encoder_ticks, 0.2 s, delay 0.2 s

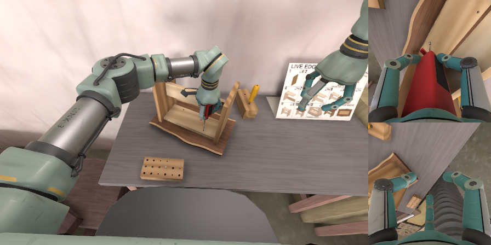R joints 111 62 -94 102 -123 128 -5, 452 -373 1217, 0 0 -100, -100 0 0, 60, tips 0 -38 147, 33 19 146, -32 19 146. L joints 89 -2 -95 65 -122 100 71, 555 -76 1052, 5 -1 -100, 83 56 4, 39, tips 0 24 145, 19 -17 145, -31 -9 146. Torso joints 498. Base. Head 2 50. Camera 102 0 1529, 64 2 -77, 3 -100 0
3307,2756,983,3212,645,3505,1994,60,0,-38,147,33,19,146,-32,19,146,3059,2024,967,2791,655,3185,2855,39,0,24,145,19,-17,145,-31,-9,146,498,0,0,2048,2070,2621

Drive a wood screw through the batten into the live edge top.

3306,2754,983,3209,645,3505,1992,60,0,-38,146,34,20,147,-33,19,146,3050,2022,963,2783,654,3181,2850,24,-1,-8,125,-18,7,114,17,12,112,498,0,0,2048,2070,2621
